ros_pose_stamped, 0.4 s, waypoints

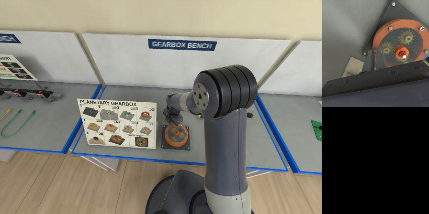R 370 320 77, 0 0 -100, -31 -95 0, 8. Base. Camera 6 191 751, 53 30 -80, 49 -87 0
pose: {position: {x: 0.3700, y: 0.3195, z: 0.0774}, orientation: {x: -0.988, y: 0.156, z: -0.002, w: 0.001}}
gripper: {position: 0.0078}
base: {forward: 0.0000, left: 0.0000, turn_left: 0.000}

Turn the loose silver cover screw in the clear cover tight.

pose: {position: {x: 0.3696, y: 0.3209, z: 0.0776}, orientation: {x: -0.818, y: 0.575, z: 0.000, w: 0.004}}
gripper: {position: 0.0003}
base: {forward: -0.0001, left: 0.0001, turn_left: 0.000}
